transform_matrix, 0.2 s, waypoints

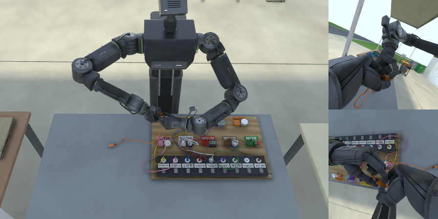R 400 -55 276, -60 70 -38, 44 -11 -89, 3, tips 15 27 90, 15 49 91, 5 37 56, -8 35 50, -18 34 45. L 418 -51 285, -76 -56 -32, -52 83 -20, 8, tips 13 -25 104, 13 -54 105, 6 -37 63, -8 -34 55, -18 -33 50. Base. Camera 1261 -97 1436, -61 4 -79, 4 100 3
right matrix: 0.669 0.441 -0.598 0.400 0.701 -0.107 0.705 -0.055 0.247 -0.891 -0.381 0.276; gripper: 0.003; thumb: 0.015 0.027 0.090; index: 0.015 0.049 0.091; middle: 0.005 0.037 0.056; ring: -0.008 0.035 0.050; little: -0.018 0.034 0.045
left matrix: -0.379 -0.521 -0.764 0.418 -0.016 0.830 -0.558 -0.051 0.925 -0.200 -0.323 0.285; gripper: 0.008; thumb: 0.013 -0.025 0.104; index: 0.013 -0.054 0.105; middle: 0.006 -0.037 0.063; ring: -0.008 -0.034 0.055; little: -0.018 -0.033 0.050
base: 0.000 0.000 0.000

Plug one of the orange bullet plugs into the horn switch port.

right matrix: 0.669 0.441 -0.599 0.400 0.701 -0.106 0.705 -0.055 0.247 -0.891 -0.380 0.276; gripper: 0.000; thumb: 0.015 0.030 0.089; index: 0.016 0.046 0.089; little: -0.017 0.034 0.044
left matrix: -0.380 -0.522 -0.764 0.418 -0.016 0.829 -0.558 -0.051 0.925 -0.200 -0.323 0.285; gripper: 0.002; thumb: 0.013 -0.029 0.104; index: 0.013 -0.049 0.105; middle: 0.005 -0.037 0.062
